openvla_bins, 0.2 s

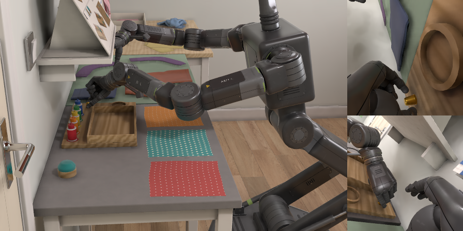R -258 -199 1999, -23 96 -18, -32 -25 -92, 96, tips 15 -12 123, 21 106 124, 4 106 125, -13 107 122, -28 104 102. L -318 -47 1880, -72 68 13, 19 37 -91, 15, tips 15 -26 124, 15 -69 126, 7 -43 73, -10 -40 65, -22 -40 59. Base. Camera 1478, 0 -93 -38

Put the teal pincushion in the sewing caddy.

128 128 128 128 128 128 255 128 128 128 128 128 128 128 128 128 128 128 128 128 128 128 130 121 125 128 128 128 53 128 131 128 128 125 128 127 127 128 128 128 128 128 128 128 128 128 128
